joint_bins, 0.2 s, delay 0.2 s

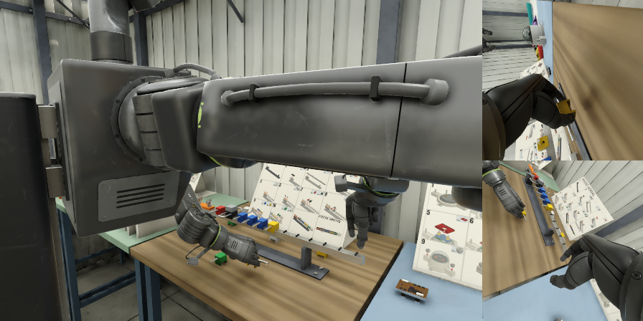R joints 100 83 -111 127 88 -43 -7, 414 -249 213, 0 0 -100, 64 77 0, 19, tips 13 17 105, 12 62 105, 5 36 62, -8 34 55, -18 33 50. L joints 54 33 -115 122 -22 -70 36, 384 33 43, 71 23 -67, -31 95 0, 15, tips 13 -19 104, 13 -55 105, 6 -38 53, -8 -35 47, -18 -35 43. Torso joints 833. Base. Camera -76 -520 454, 60 78 -17, 79 -61 -1

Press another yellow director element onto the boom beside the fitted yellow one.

128 128 128 128 128 128 128 60 128 128 128 128 128 128 128 128 128 128 128 128 128 128 128 127 128 127 126 125 130 128 0 128 128 128 128 128 128 128 128 128 128 128 128 128 128 128 128 128 128 128
